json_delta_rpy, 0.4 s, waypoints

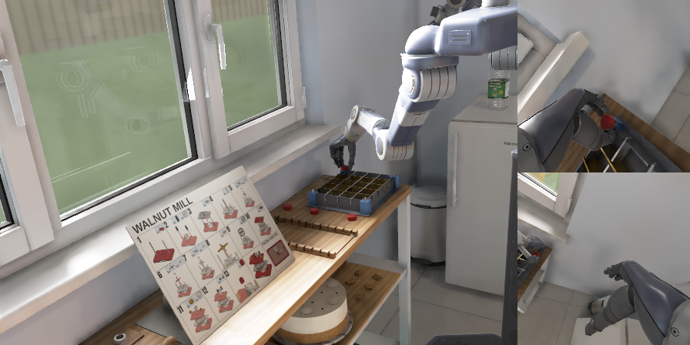R 460 -374 422, 0 0 -100, 100 0 0, 96, tips 15 -12 123, 21 106 124, 4 106 125, -13 107 122, -28 104 102. L 619 -90 68, 1 4 -100, -99 16 0, 36, tips 15 -21 124, 23 -72 126, 6 -72 126, -10 -41 64, -22 -39 57. Base. Camera -590 1290 706, 74 -59 -33, -65 -75 -10

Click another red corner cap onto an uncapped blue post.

{"left": {"position": {"x": -2.3, "y": 5.9, "z": 28.2}, "rotation": {"roll": 0.0, "pitch": 0.0, "yaw": 0.2}, "grip": 0.38, "thumb": {"thumb_x": 0.1, "thumb_y": 0.2, "thumb_z": 0.0}, "index": {"index_x": 0.0, "index_y": 0.1, "index_z": 0.0}, "middle": {"middle_x": 0.0, "middle_y": 0.1, "middle_z": 0.0}, "ring": {"ring_x": 0.0, "ring_y": 1.1, "ring_z": 1.6}, "little": {"little_x": 1.1, "little_y": 0.0, "little_z": 2.3}}, "base": {"forward": 0.0, "left": 0.1, "turn_left": 0.0}}
